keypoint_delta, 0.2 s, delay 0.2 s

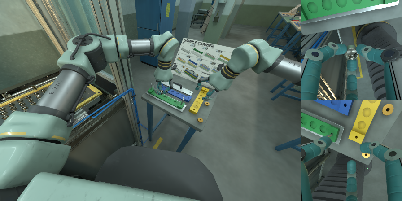R 288 372 389, -15 96 22, 66 27 -70, 48, tips 0 -47 147, 21 12 147, -21 12 147. L 61 382 426, -1 100 -2, 96 0 -29, 20, tips 0 17 146, 16 -9 146, -16 -9 146. Base. Head 8 47. Camera 531, 0 74 68, 100 0 0

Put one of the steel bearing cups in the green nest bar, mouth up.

R500500500503501497497499503i500500499m500501500 L483535606483501501519501507t500495498i493504497m507504497 B500500500 E499500
